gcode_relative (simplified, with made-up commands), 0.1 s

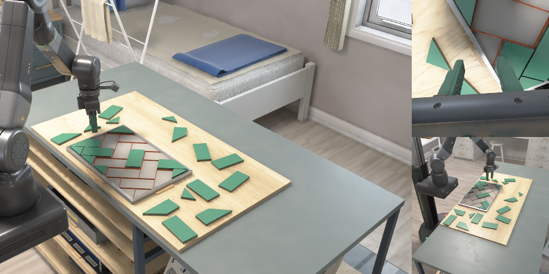R 456 197 72, 0 0 -100, -41 -91 0, 45. Base. Camera -312 -1179 970, 59 62 -52, 73 -68 3

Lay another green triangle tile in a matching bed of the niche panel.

G91 G1 X8.9 Y22.5 Z-3.5 A-0.4 B0.0 C4.3 S45.4
